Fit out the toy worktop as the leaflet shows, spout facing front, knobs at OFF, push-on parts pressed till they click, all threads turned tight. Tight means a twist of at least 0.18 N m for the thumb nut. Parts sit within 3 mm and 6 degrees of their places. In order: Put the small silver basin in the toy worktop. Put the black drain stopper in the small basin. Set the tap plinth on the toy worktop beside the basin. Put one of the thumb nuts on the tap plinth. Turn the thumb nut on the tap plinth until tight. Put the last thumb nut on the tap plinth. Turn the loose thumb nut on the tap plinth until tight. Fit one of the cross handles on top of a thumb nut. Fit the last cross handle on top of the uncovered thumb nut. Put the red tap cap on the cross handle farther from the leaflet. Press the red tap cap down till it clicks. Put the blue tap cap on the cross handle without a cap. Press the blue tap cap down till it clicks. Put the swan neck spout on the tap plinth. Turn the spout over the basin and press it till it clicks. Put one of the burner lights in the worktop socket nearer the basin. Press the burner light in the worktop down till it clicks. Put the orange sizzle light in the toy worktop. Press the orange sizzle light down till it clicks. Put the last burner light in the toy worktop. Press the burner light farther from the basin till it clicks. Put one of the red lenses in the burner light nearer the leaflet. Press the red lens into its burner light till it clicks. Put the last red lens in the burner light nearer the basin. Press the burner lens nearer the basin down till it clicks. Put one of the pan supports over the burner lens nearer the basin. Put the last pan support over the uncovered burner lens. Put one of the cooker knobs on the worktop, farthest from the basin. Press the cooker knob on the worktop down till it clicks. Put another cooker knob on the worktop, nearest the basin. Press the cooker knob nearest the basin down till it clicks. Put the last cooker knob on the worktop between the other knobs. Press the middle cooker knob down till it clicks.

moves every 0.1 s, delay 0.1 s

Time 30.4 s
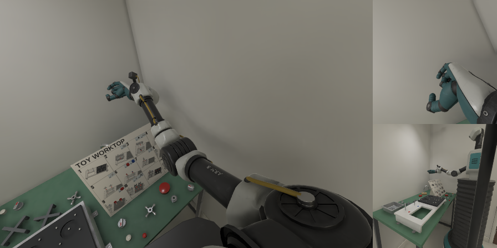C544 R407599396408531478474492596028t516518607i516576607m506544574r490540566l479539560e494596311 E470544

R520555502514498465500
R523552501513497464500
R525548500513497465500
R527542499512496466500
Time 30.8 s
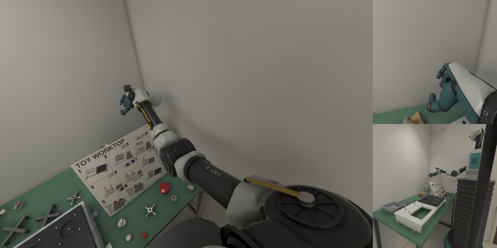C544 R417622397433573484466489593028t516518607i516576607m506544574r490540566l479539560e492596310 E470544

R527536498511496467500
R526529498509496470500
R525524499508495472500
R526519499507495474500
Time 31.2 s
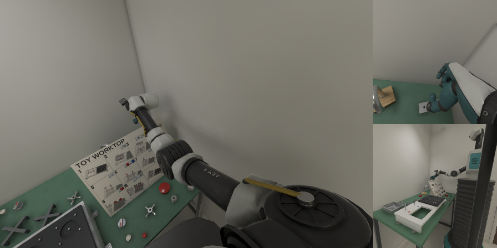C544 R429637398470595493457493590028t516518607i516576607m506544574r490540566l479539560e490596308 E470544

R522513499506496478500
R517509498505497483500
R509504498503498489500
R504501498
